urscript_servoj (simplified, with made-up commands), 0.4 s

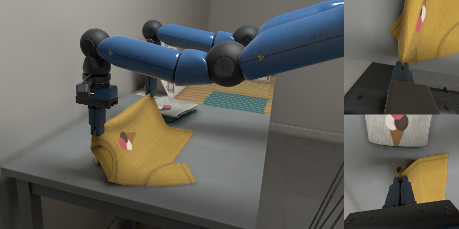R joints -4 60 37 0 -97 -87, 733 -174 133, 0 0 -100, -100 0 0, 7. L joints -1 59 39 0 -98 -90, 731 209 132, 0 0 -100, -100 0 0, 4. Torso joints 638. Base. Camera 314 917 480, 27 -90 -34, -95 -31 6
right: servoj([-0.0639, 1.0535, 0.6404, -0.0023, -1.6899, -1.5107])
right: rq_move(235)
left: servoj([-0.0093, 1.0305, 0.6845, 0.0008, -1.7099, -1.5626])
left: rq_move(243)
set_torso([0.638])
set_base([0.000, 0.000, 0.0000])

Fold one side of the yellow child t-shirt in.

right: servoj([-0.0649, 0.9801, 0.8657, -0.0070, -1.7675, -1.5112])
right: rq_move(233)
left: servoj([-0.0094, 0.9637, 0.8975, 0.0004, -1.7830, -1.5625])
left: rq_move(247)
set_base([0.000, 0.000, 0.0003])
